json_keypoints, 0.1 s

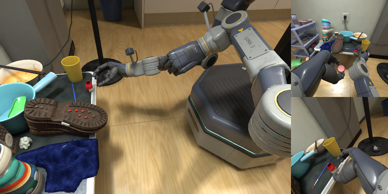R 683 -124 308, 84 30 -45, 34 -94 0, 45, tips 15 16 124, 24 77 125, 6 77 125, -10 40 66, -22 39 60. L 435 -4 442, 30 -50 -81, -89 -46 -5, 10, tips 15 -30 124, 16 -65 125, 6 -45 63, -10 -43 56, -22 -42 51. Camera 603 472 794, -15 -68 -71, -98 18 3
{"right": {"points": [582.3, -160.3, 362.8, 671.8, -93.2, 308.3, 694.0, -154.7, 308.3], "thumb": [15.1, 16.5, 123.9], "index": [23.8, 76.7, 124.8], "middle": [6.1, 77.2, 124.9], "ring": [-9.9, 40.0, 66.5], "little": [-21.6, 39.2, 59.9]}, "left": {"points": [398.7, 56.0, 539.2, 421.7, -11.3, 441.3, 448.7, 2.5, 442.9], "thumb": [15.1, -29.8, 123.6], "index": [15.7, -65.3, 125.0], "middle": [6.2, -45.0, 62.8], "ring": [-10.1, -43.1, 55.9], "little": [-22.0, -42.0, 50.7]}}

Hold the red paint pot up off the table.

{"right": {"points": [582.7, -160.1, 362.2, 672.1, -92.9, 307.7, 694.4, -154.7, 307.6], "thumb": [15.2, 16.2, 123.9], "index": [23.8, 76.8, 124.8], "middle": [6.0, 77.4, 125.0], "ring": [-9.9, 40.0, 66.1], "little": [-21.4, 39.2, 60.0]}, "left": {"points": [397.2, 48.2, 546.7, 421.9, -17.8, 449.0, 440.0, -9.5, 450.1], "thumb": [16.7, -47.0, 118.2], "index": [18.2, -47.4, 119.1], "middle": [6.2, -45.1, 62.8], "ring": [-10.2, -43.3, 55.8], "little": [-21.7, -42.0, 50.6]}}
